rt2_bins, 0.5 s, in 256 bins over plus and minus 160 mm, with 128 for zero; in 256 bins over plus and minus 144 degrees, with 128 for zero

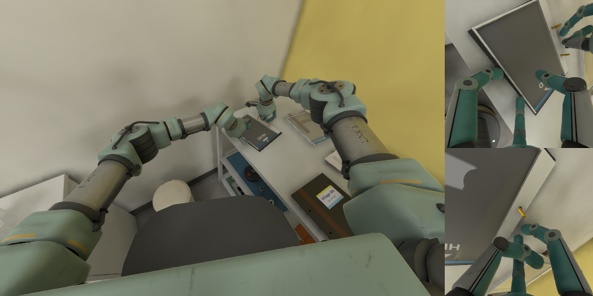R 696 -339 799, 20 -28 -94, 50 -79 35, 20, tips 0 28 101, 12 6 146, -11 6 146. L 595 -183 812, 33 -49 -80, 43 -68 59, 63, tips 0 40 146, 35 -18 147, -34 -17 147. Base. Head -8 51. Camera 103 -12 1338, 62 -9 -78, -14 -99 0

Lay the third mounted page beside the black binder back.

0 129 126 159 128 128 128 219 128 128 127 128 129 128 128 129 128 127 129 158 128 128 128 141 128 128 128 128 128 128 128 125 128 128 128 128 128 128
